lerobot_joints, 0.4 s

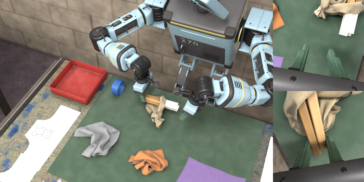R joints 105 39 -77 113 85 -94 -17, 459 -142 903, -1 9 -100, 100 -1 -1, 31. L joints 110 28 -66 90 92 -95 -29, 543 87 995, -1 -30 -95, -100 0 1, 40. Torso joints 393. Base. Camera 1405 322 2158, -58 -31 -75, -44 90 -3
{"right_j1.pos": 105.2, "right_j2.pos": 39.2, "right_j3.pos": -76.9, "right_j4.pos": 112.7, "right_j5.pos": 84.9, "right_j6.pos": -93.8, "right_j7.pos": -17.1, "right_grip.pos": 28, "left_j1.pos": 109.5, "left_j2.pos": 28.0, "left_j3.pos": -65.8, "left_j4.pos": 90.3, "left_j5.pos": 91.5, "left_j6.pos": -94.9, "left_j7.pos": -28.5, "left_grip.pos": 36, "t1.pos": 392.7, "forward.pos": 0.0, "left.pos": 0.0, "turn_left.pos": 0.0}

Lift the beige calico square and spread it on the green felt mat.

{"right_j1.pos": 108.4, "right_j2.pos": 38.8, "right_j3.pos": -74.2, "right_j4.pos": 112.5, "right_j5.pos": 88.9, "right_j6.pos": -97.2, "right_j7.pos": -16.5, "right_grip.pos": 0, "left_j1.pos": 109.5, "left_j2.pos": 28.0, "left_j3.pos": -65.8, "left_j4.pos": 90.3, "left_j5.pos": 91.5, "left_j6.pos": -94.9, "left_j7.pos": -28.5, "left_grip.pos": 36, "t1.pos": 392.8, "forward.pos": -0.1, "left.pos": -0.1, "turn_left.pos": 0.0}
